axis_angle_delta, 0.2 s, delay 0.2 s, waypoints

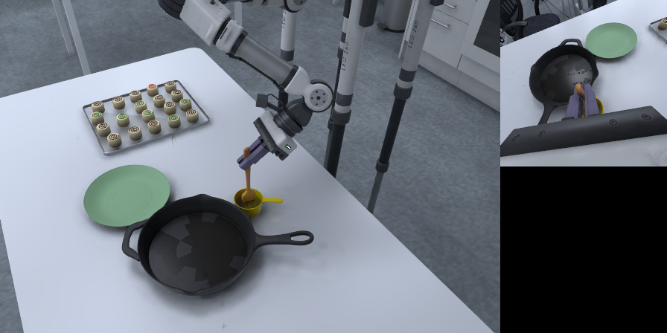R 564 330 914, 74 -14 -65, -18 -98 0, 6. Base. Camera 923 977 1590, -37 -63 -68, -87 50 0

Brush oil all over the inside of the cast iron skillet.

position: 3.5 2.7 6.3; rotation: -0.92 -0.10 0.38 0.1; gripper: 0.0
base: 0.0 0.0 0.0
